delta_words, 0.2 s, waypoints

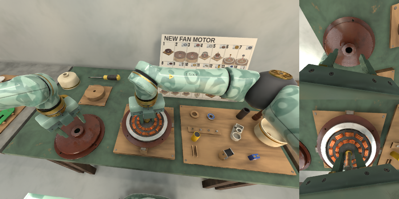R -10 417 248, 0 100 1, 99 0 16, 31. L -295 434 223, 1 100 0, 58 0 81, 66. Base. Head 6 50. Camera 495, 0 77 64, 100 0 0

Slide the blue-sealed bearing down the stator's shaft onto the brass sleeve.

R up 17 tipaway 0 L right 0 B500500500 E500500
